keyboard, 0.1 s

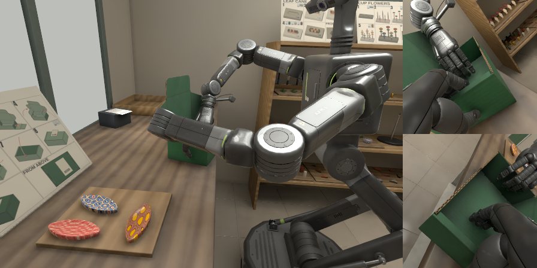R 36 364 911, -3 100 9, -20 8 -98, 94, tips 15 -8 124, 21 101 126, 4 101 125, -13 102 122, -28 100 105. L -29 345 713, 10 95 28, -32 30 -90, 4, tips 18 -38 123, 28 -56 125, 4 -58 125, -12 -60 120, -27 -63 109. Base. Camera 1167, 1 35 94, 100 -4 0

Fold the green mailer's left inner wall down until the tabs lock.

R> x15 thumb 0 1 0 L> x4 index 0 2 -1
